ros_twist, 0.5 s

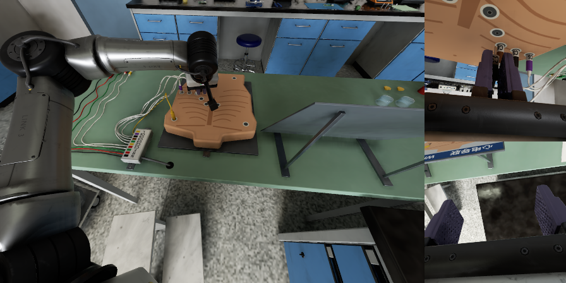R 584 -398 399, 37 21 -91, 50 -87 0, 94. L 573 319 112, 36 35 -86, -69 72 1, 11. Camera 220 39 428, 47 31 -83, 55 -84 0

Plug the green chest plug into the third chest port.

right_twist: {linear: {x: 0.000, y: 0.000, z: 0.000}, angular: {x: 0.00, y: 0.00, z: 0.00}}
right_gripper: {position: 0.094}
left_twist: {linear: {x: 0.000, y: 0.000, z: -0.020}, angular: {x: 0.00, y: 0.00, z: 0.00}}
left_gripper: {position: 0.000}
